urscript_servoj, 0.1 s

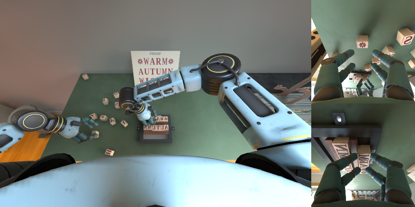R joints 86 -6 -111 91 -92 92 -83, 330 20 53, 1 -39 -92, 100 2 0, 25, tips 19 -19 131, 19 23 131, -19 13 129, -19 -13 128. L joints 94 119 -120 139 89 -62 -152, 256 314 72, 9 -38 -92, 98 22 0, 39, tips 18 28 131, 19 -27 131, -19 -27 131, -19 28 131. Torso joints 703. Base. Head 0 60. Camera 119 2 586, 50 0 -87, 0 -100 0
servoj([1.5069, -0.1009, -1.9333, 1.5846, -1.5984, 1.6103, -1.4542]) # right
rq_move(197) # right
set_thumb([0.019, -0.019, 0.131]) # right
set_index([0.019, 0.023, 0.131]) # right
set_middle([-0.019, 0.013, 0.129]) # right
set_ring([-0.019, -0.013, 0.128]) # right
servoj([1.6387, 2.0778, -2.1012, 2.4252, 1.5459, -1.0760, -2.6512]) # left
rq_move(166) # left
set_thumb([0.018, 0.028, 0.131]) # left
set_index([0.019, -0.027, 0.131]) # left
set_middle([-0.019, -0.027, 0.131]) # left
set_ring([-0.019, 0.028, 0.131]) # left
set_torso([0.703])
set_base([0.000, 0.000, 0.0000])
set_head([-0.0009, 1.0498])

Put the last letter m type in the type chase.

servoj([1.5001, -0.0992, -1.9412, 1.5820, -1.6054, 1.6017, -1.4557]) # right
rq_move(231) # right
set_thumb([0.019, -0.014, 0.129]) # right
set_index([0.019, 0.014, 0.128]) # right
set_ring([-0.019, -0.014, 0.129]) # right
set_thumb([0.018, 0.027, 0.131]) # left
set_index([0.019, -0.028, 0.131]) # left
set_ring([-0.019, 0.027, 0.131]) # left
set_base([0.000, 0.000, -0.0001])
set_head([0.0010, 1.0492])
